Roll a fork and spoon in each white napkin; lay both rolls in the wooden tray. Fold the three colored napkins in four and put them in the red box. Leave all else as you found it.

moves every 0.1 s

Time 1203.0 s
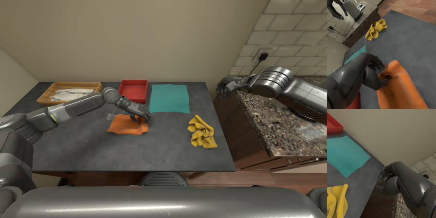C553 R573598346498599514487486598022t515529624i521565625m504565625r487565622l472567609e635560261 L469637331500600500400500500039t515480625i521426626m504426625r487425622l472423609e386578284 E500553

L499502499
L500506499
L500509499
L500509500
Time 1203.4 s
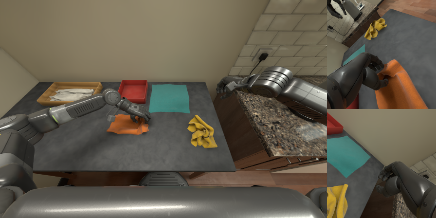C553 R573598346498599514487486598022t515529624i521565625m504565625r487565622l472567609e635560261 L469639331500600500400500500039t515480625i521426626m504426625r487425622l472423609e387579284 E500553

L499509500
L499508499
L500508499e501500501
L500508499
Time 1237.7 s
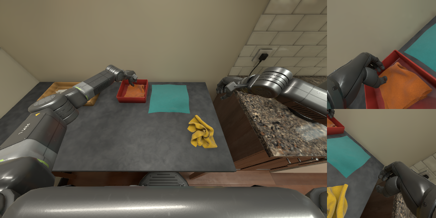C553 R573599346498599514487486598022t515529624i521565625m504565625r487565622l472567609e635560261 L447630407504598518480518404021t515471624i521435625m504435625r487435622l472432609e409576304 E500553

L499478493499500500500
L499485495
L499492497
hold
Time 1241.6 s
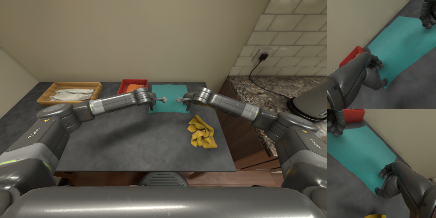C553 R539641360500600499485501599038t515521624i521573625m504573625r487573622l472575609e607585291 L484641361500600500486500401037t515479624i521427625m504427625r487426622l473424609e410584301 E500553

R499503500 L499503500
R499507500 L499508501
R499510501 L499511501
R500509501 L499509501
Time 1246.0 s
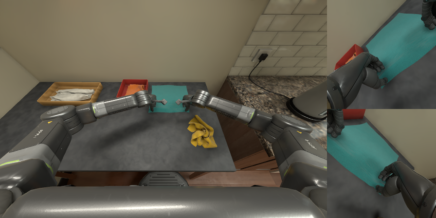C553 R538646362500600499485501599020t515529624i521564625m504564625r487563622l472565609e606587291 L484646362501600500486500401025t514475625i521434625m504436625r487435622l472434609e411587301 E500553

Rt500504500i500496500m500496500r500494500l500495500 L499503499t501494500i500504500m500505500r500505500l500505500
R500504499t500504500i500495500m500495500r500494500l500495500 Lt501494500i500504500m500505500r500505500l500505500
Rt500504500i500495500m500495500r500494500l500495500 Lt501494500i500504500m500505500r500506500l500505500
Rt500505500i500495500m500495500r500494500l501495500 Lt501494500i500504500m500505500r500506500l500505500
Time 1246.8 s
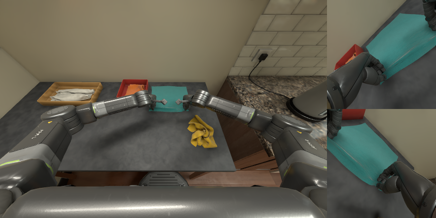C553 R538645362500600499485501599002t515537625i521554627m504554626r487548622l472552609e606587292 L485646363501600500486500401002t514464625i521445625m504449625r487450622l472446609e411587301 E500553

Rt500507499i500492498m500494499l500496500 L498503500t501492499i500505500m500505500l501505500
Rt500502499m500493499 Li500505500m500504500
Rt501512496i500493498m500497498 L498504499t501498499i500507498m500501499
R501504499t502525490i499487495m501494496 Lt501489497m500503498l500501500
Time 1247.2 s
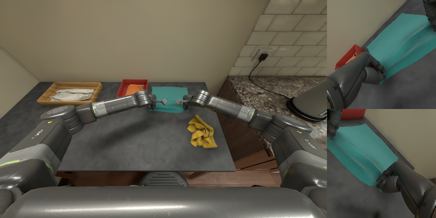C553 R538645362500600499485501599000t515537625i521551626m504551626r487547622l472549609e606587291 L485645363501600501486501401000t514464625i521448626m504450626r487453622l473451609e411587300 E500553

Rt504537482i498481491m501491494 Lt503475491i499512495m501507497
R501503499t505539480i497480490 Lt505464484i498518492m501511495
Lt505461480i497521490m501512494
Rm501489495
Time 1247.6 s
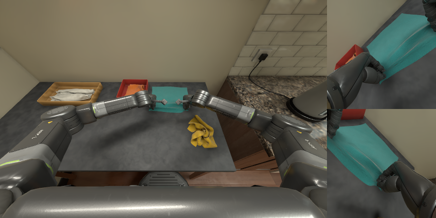C553 R538646362500600499485501599000t515540625i522550626m504552625r487547622l472549609e606587291 L485645363501600501486501401000t514462625i521448626m502450626r487453622l473451609e411587300 E500553

hold
hold
hold
hold
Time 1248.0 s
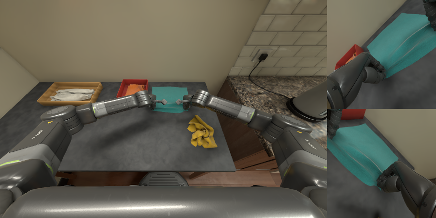C553 R538646362500600499485501599000t515540625i522550626m504552626r487547622l472549609e606587291 L484646363501600501486501401000t516460625i522448626m502453625r487453622l473451609e411587300 E500553

R500504499
Lt504463481m503509495
hold
R501503498
Li497521490
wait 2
R501499499 L499499499
R500494499 L499495500
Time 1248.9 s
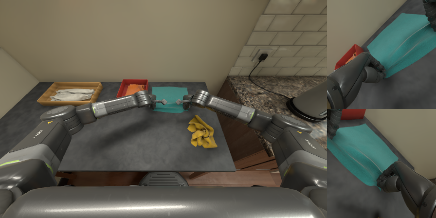C553 R538646362500600499485501599000t515540625i522550626m504552626r487547622l472549609e606587291 L484646362501600501486501401000t516459625i522448626m502453625r487453622l473451609e411587300 E500553

R500489499 L499489500
R500484499t504535481 L499485499
R500481498 L499481498
R499479498 L499480498
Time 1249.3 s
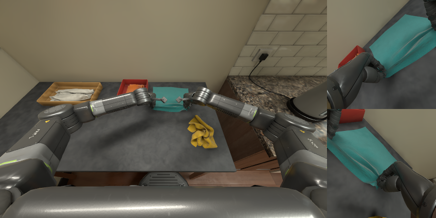C553 R538640361500600499485501599000t516542624i522551626m504551626r487547622l472549609e607585291 L484641362500600500486500401000t516459625i522447626m502454625r487453622l473451609e410585300 E500553

R499480497 L499480497
R499481497 L499481496
R499482496501500500500 L499482495
R499483495 L499483495499500500500
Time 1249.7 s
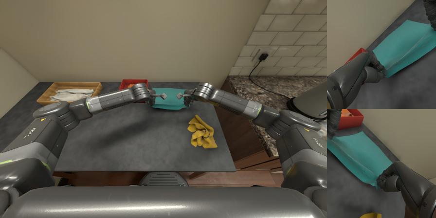C553 R538633360500600499485501599000t516542624i522551626m504551626r487547622l472549609e608583292 L484633361500600500486501401000t516459625i522447626m502454625r487453622l473451609e409582301 E500553

R499485495 L499485494
R499487496 L499487495
R499492497 L499492496
hold
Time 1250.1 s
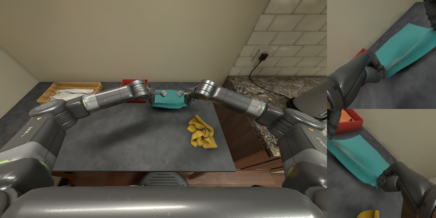C553 R538629359500600499485500599000t516542624i522551626m504551626r487547622l472549609e608581292 L484629359500600499486500401000t516459625i522447626m502454625r487453622l473451609e408580301 E500553

R500499499
hold
hold
R500491497 L500491497
R500484495 L500484495e498491503
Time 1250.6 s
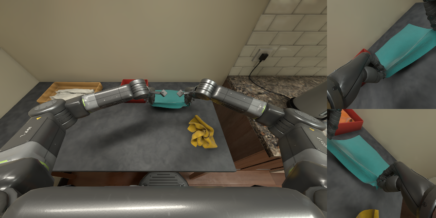C553 R538627359500600499485500599000t516542624i522551626m504551626r487547622l472549609e609581292 L484627359500600499486499401000t516459625i522447626m502454625r487453622l473451609e408580301 E500553

R500478493 L499479493e496488503
R499479491 L499479491
R499477491e504488502 L499477490
R499477490 L499476489
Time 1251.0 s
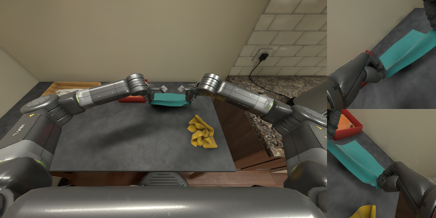C553 R538618356500600500485500599000t516542624i522551626m504551626r487547622l472549609e610578292 L484619356500600500486500401000t516459625i522447626m502454625r487453622l473451609e406575302 E500553

R499475489 L499476488
R499474487 L499474487
R499472486 L498473485
R498472484 L498472485
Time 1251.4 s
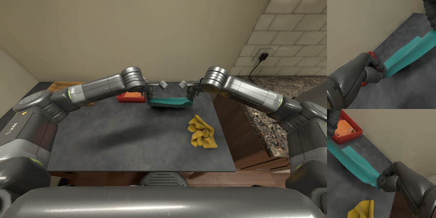C553 R537608351500600500485500599000t516542624i522551626m504551626r487547622l472549609e612573293 L483609351500600500486500401000t516459625i522447626m502454625r487453622l473451609e404572302 E500553

R497470483 L497471482
R496470481 L497470480
R495470478 L495470478e494483500
R494471477 L494471477
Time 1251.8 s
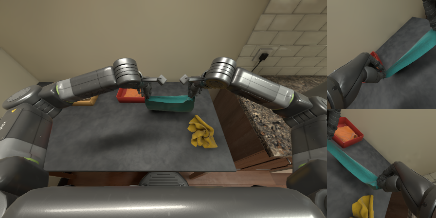C553 R536597343500600500485500599000t516542624i522551626m504551626r487547622l472549609e612569294 L482597343500600500486500401000t516459625i522447626m502454625r487453622l473451609e402567302 E500553

R492472476 L492472477
R491474477 L491473477
R489476479e494486509 L489476479
R488478481 L487478481
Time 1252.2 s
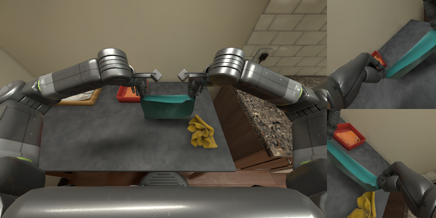C553 R532587335500600500485500599000t516542624i522551626m504551626r487547622l472549609e611564296 L478588335500600500486500401000t516459625i522447626m502454625r487453622l473451609e399561301 E500553

R485480483 L486480483
R483482484 L484482485
R482483486e484484514 L482484486
R482485487e486476512 L481485487
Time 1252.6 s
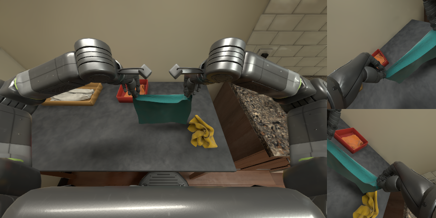C553 R526581329500600500485500599000t516542624i522551626m504551626r487547622l472549609e605559302 L472581329500600500486500401000t516459625i522447626m502454625r487453622l473451609e394558298 E500553

R482487488e485474511 L481487488
R482488488e485475510 L482488488
R482489489e485472509 L482490489
R483490491e486472506 L483490491
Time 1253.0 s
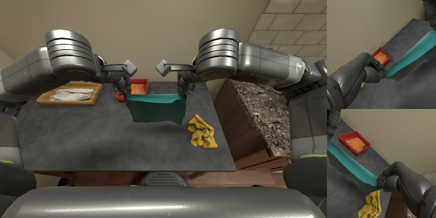C553 R520576326500600500485500599000t516542624i522551626m504551626r487547622l472549609e600549306 L466577326500600500486500401000t516459625i522447626m502454625r487453622l473451609e388555292 E500553

R489494494 L489493494
L496497497
hold
hold
